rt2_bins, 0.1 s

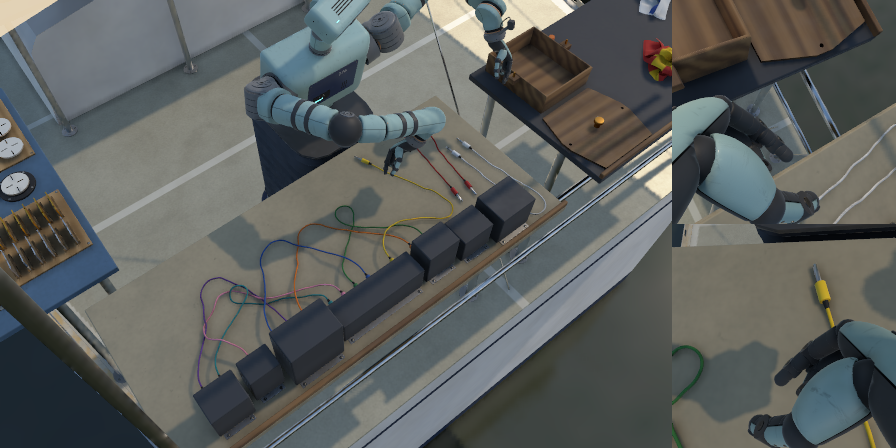R 430 -14 94, 38 -76 -52, -76 7 -65, 18, tips 13 18 104, 13 61 105, 6 36 63. L 437 419 220, 56 -66 -50, -18 -68 71, 18, tips 13 -18 104, 13 -61 105, 5 -36 63. Base. Camera 1291 -814 1628, -45 31 -84, 61 79 -3

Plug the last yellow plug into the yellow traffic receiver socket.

0 124 130 127 128 135 116 199 128 128 128 128 128 128 128 128 128 128 128 128 128 128 128 199 128 128 128 128 128 128 128 128 128 128 128 128
